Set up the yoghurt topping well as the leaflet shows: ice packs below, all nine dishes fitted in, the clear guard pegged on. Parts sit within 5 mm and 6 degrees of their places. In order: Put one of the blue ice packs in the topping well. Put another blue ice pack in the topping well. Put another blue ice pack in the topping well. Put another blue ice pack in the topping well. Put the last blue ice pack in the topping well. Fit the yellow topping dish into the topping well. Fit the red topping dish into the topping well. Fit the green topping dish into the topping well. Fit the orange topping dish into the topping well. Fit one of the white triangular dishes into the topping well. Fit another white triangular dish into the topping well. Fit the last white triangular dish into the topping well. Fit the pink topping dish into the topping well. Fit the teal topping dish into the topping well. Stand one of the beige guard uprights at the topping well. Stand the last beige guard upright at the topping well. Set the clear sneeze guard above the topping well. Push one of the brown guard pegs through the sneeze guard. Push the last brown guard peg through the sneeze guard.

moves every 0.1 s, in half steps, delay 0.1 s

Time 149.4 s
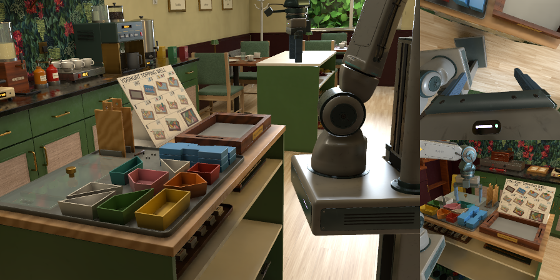C516 R568537611500600500503500600110e616473538

hold
B495500500
B483500500
B468500500
B455500500
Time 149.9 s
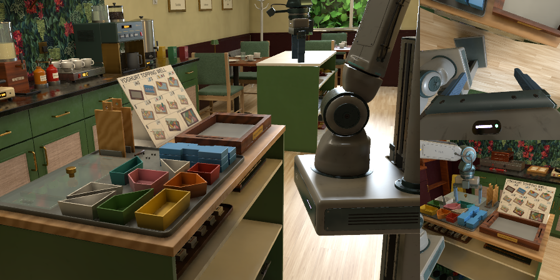C516 R575537611500600500503500600110e623473538

B447500500
B445500499
B450500499
B460500500
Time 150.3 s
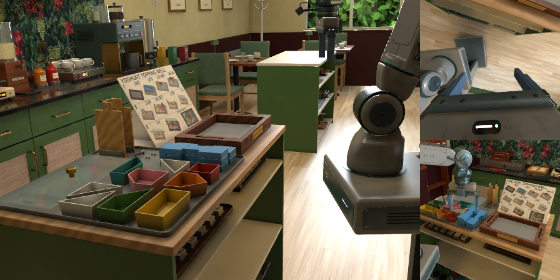C516 R599536611499600500504500600110e645473537

B474500500
B490500499
B499500493
B502500483
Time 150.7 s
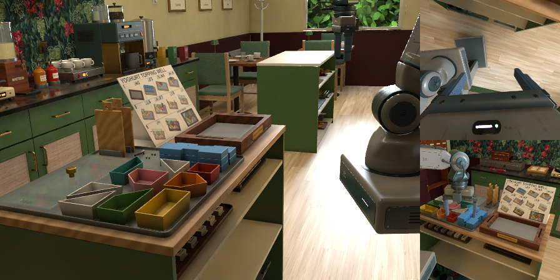C516 R605537611499600500504500600110e652473537

B501500471
B500500460
B500500450
B500500441
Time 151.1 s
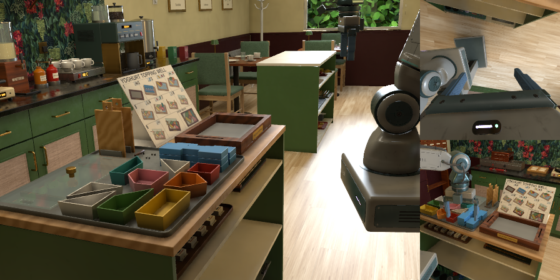C516 R614537613500600500515500599110e652473535

R503500501 B500500434
B500500429
B500500424
B500500421
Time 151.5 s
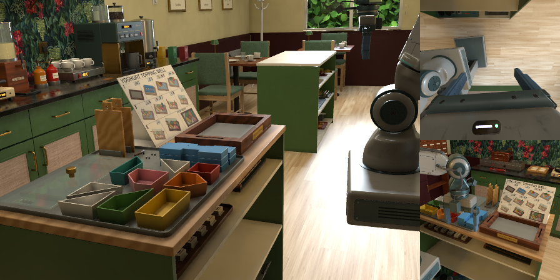C516 R631537616500600500535500594110e652473531

B500500420
B500500421
B500500423
B500500427
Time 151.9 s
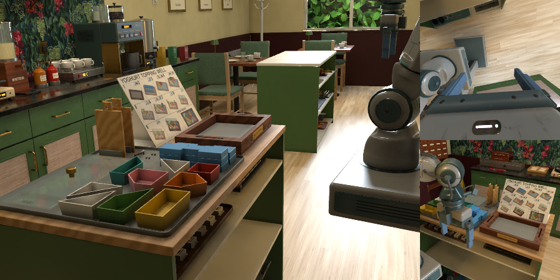C516 R650537615500600500556500583110e651473527

B500500432
B500500439
B500500448
R498500501 B500500458
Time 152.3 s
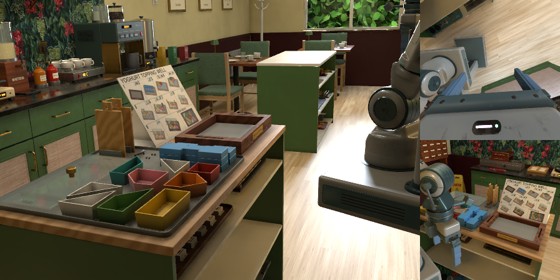C516 R665537610500600500571500571110e649473524

B500500469
B500500480
B500500491
R498500501 B504500504
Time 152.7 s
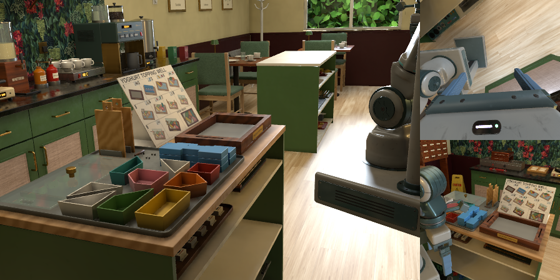C516 R670537608500600500575500566110e648473523

B514500520
B527501537
B538502552
B546502562
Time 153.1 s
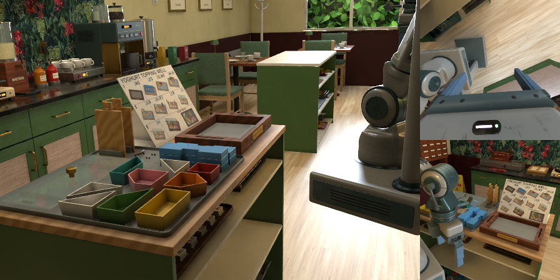C516 R656537619499600500569500573110e642473532

B552503567
B554503570
R496500502 B553503570
B550503565
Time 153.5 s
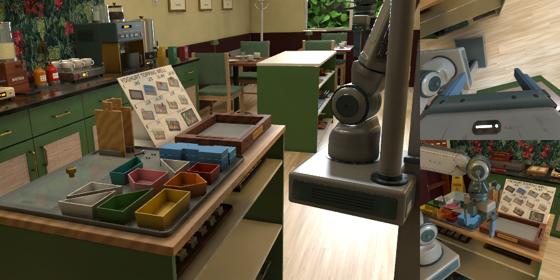C516 R621537637500600500552500585110e626473549

B543502556
B534502543
B523501529
R505498497 B510501513
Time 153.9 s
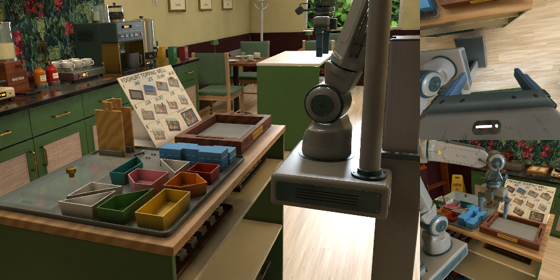C516 R595537645500600500540500592110e613473559

hold
hold
hold
hold
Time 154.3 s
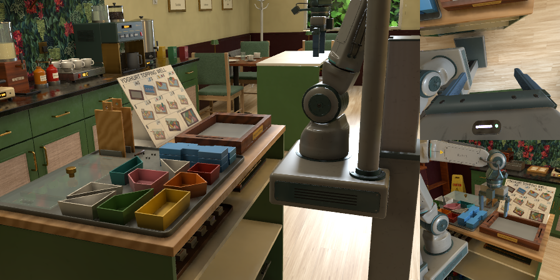C516 R595536645500600500540500592110e613473559

hold
R502500499
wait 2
R498500501 B500500500
R485500506502500499500
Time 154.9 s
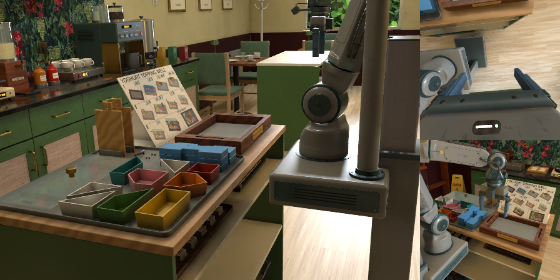C516 R595536645500600500540500592110e613473559

R457502513504500498500
R423508520506500495500
R389514524510498493500
R357524521511498494500
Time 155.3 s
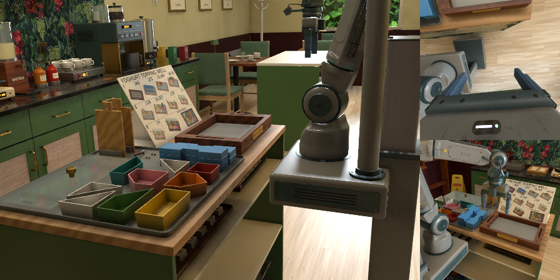C516 R583537648503600504540496592110e605471563

R329538510512496496500
R305556494511496499500
R292574469507496501500
R291592442505496504500
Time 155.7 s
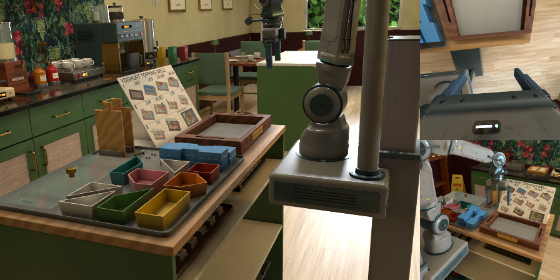C516 R545547649505599511537487592110e586468573

R302608414
R322616388497498506500
R345618369493498508500e398518517
R376614362490500507500e410522513
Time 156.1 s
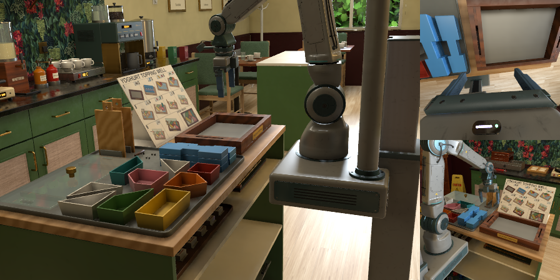C516 R504570629503599511536488593110e561470578

R407604366488502506500e419524509
R432588375487502505500e431524502
R456570394488504504500e446520501
R475548423492504502500e463514499
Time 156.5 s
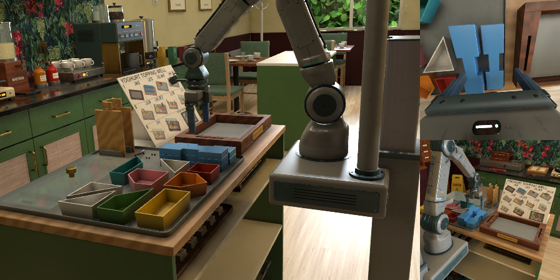C516 R485592602500600503537497593110e545475578

R488526456494502501500
R495510482
hold
hold
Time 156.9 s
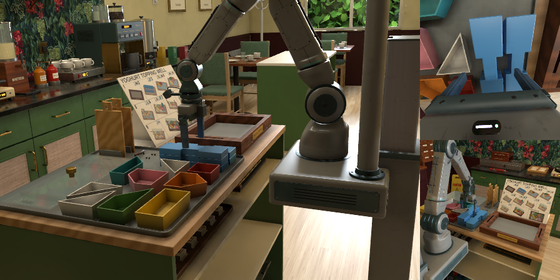C516 R482597593500600500539500592110e542477578

R497516504500498500460
R496532505501498502460
R495536503501500502460
R498528501500500500469
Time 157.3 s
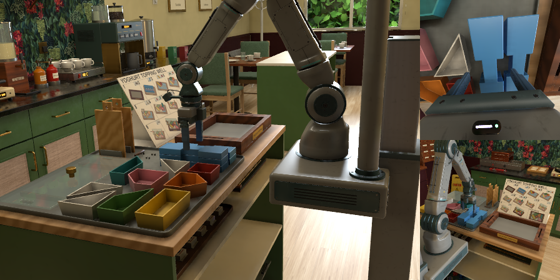C516 R481601594499600500538500593069e539479579

R500516500
hold
hold
R500500500500500500476
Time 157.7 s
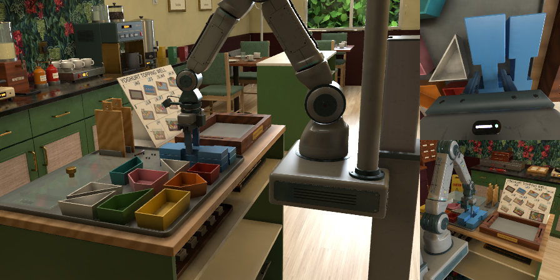C516 R481604594499600500538500593047e537479580

hold
hold
hold
R501498502
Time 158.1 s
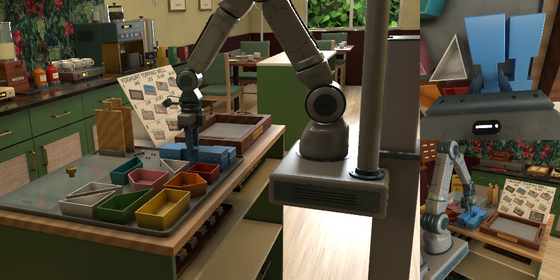C516 R481604594499600500538500593034e537479580

R503482505
R507464517
R518464547
R529476577
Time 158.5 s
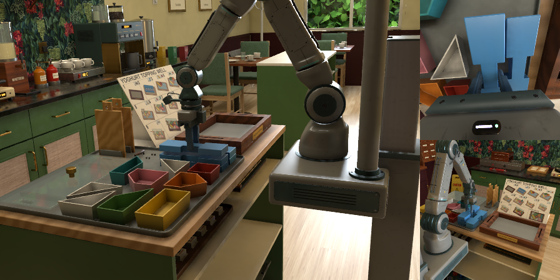C516 R482600597499600500538500593034e541477581

R534490595
R535496597
R537498596
R536498599
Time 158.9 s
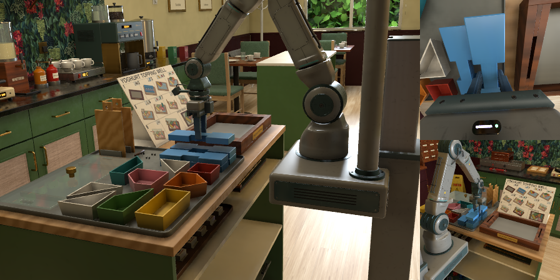C516 R490598617500600500538501593034e545477588

R536498599
R538500598
R538498598
R538498598
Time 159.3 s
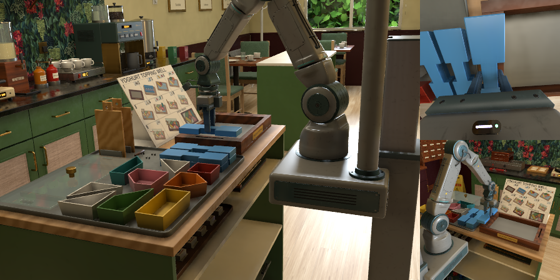C516 R498598638500600500538500593034e546479598

R536498599
R535500597
R535500597
R538498598
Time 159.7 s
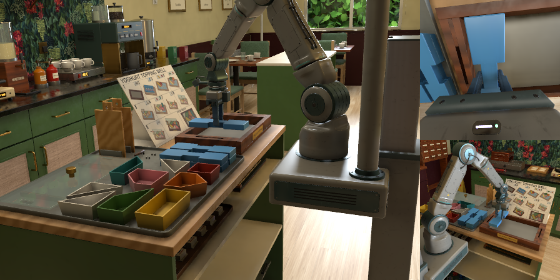C516 R506598660500600500538500593034e547483608

R538498598
R537500596
R535500597
R536498599
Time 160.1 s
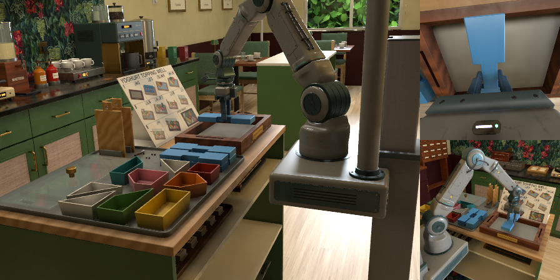C516 R514598681500600500538500593034e548490620

R536498599
R537500596
R534500586
R527502574
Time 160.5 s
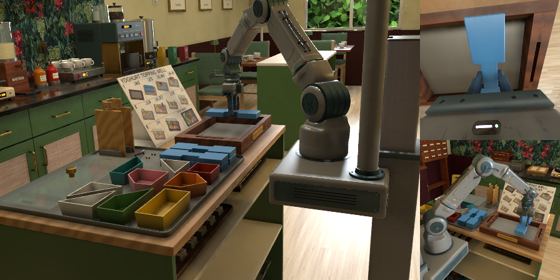C516 R522598702500600500538500593034e551498632

R518510547
R509518522
R501512506
R500502500
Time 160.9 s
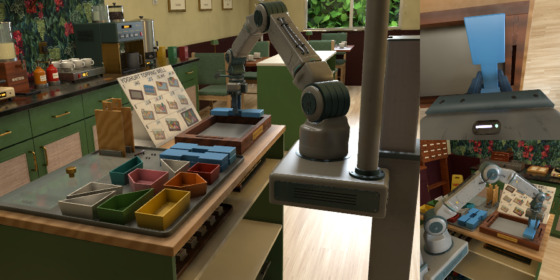C516 R526600711500600500538500593034e551503637

hold
hold
R499508503498500501500
R497520504
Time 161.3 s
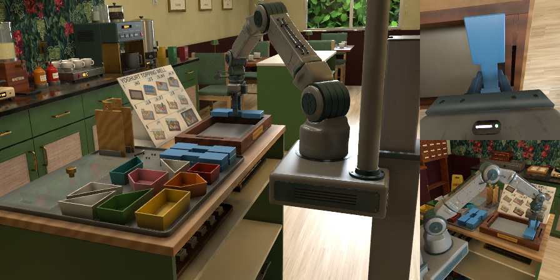C516 R526601711500600500538500593034e551504637

R499530503
R500532500
R500530500
R501528502
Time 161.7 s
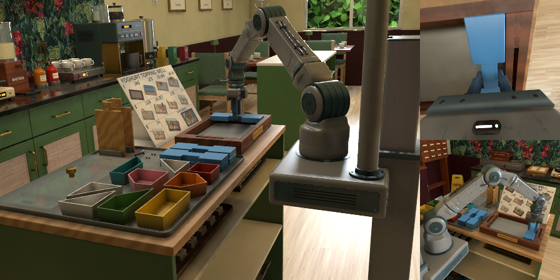C516 R525608711500600499538501593034e550507640

R501522502
R503516501
R500508500
R500502500
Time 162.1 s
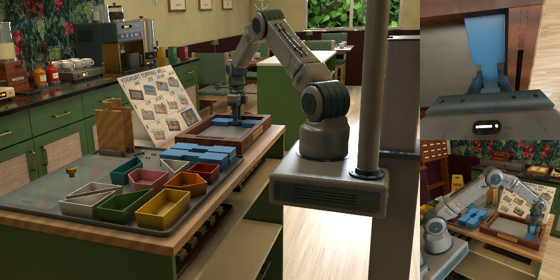C516 R525612712500600499538501593034e550509641

hold
hold
R500502500500500500510
R500502500500500500507
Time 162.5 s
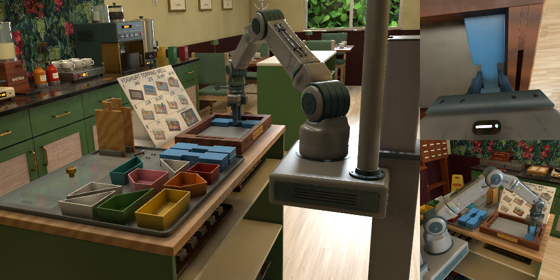C516 R525612712500600500538500593038e550509641

hold
hold
R500492500
R500472500
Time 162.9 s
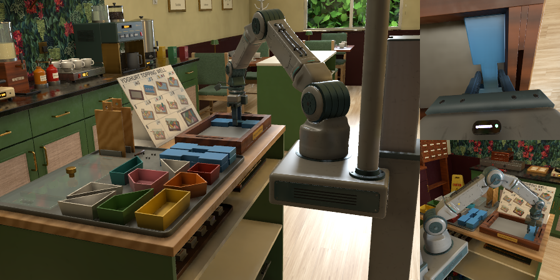C516 R525612712500600500538500593041e550509641

R497448490
R490432472
R479440448
R470470421
